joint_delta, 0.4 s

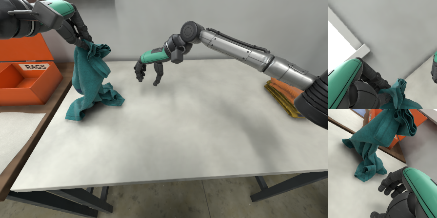R joints 92 29 -78 78 102 -53 -30, 606 20 107, 5 17 -98, 32 93 18, 41, tips 15 19 125, 21 75 125, 4 76 126, -13 76 121, -28 78 109. L joints 65 57 -33 124 45 -68 39, 578 179 260, 48 -12 -87, -84 21 -50, 0, tips 15 -38 125, 24 -51 126, 3 -52 125, -12 -47 122, -28 -49 109. Torso joints 180. Base. Head -4 36. Camera 176 -6 422, 67 -6 -74, -7 -100 1

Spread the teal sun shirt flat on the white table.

R518540455549545591567516t500492500i500508500m500508500r500508500l500508500 L501500501501501499500500t503477491i496513495m501506497r500500500l500500500 B500500500
